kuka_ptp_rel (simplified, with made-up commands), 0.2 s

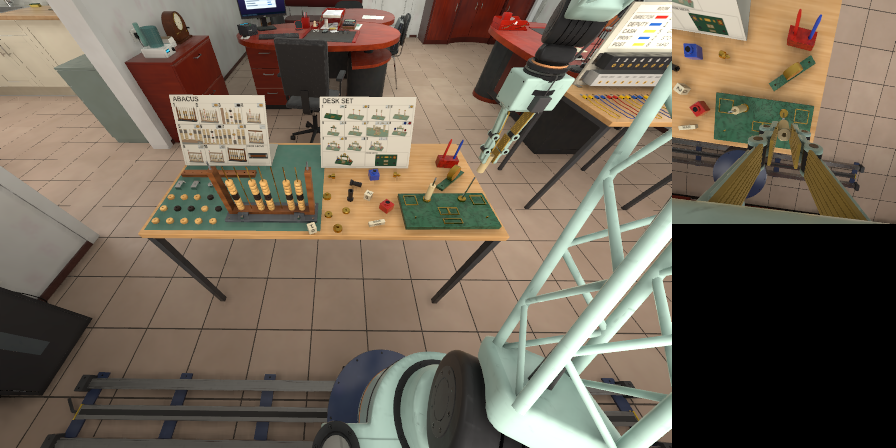R joints 24 28 101 0 51 -25, 706 -300 1000, 0 0 -100, 2 -100 0, 23. Torso joints 24. Base. Camera 55 211 1447, 62 1 -79, 1 -100 0

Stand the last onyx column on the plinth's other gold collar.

PTP_REL {A1 -0.03, A2 0.39, A3 0.74, A4 0.01, A5 -1.14, A6 0.02}
GRIP(12.5)
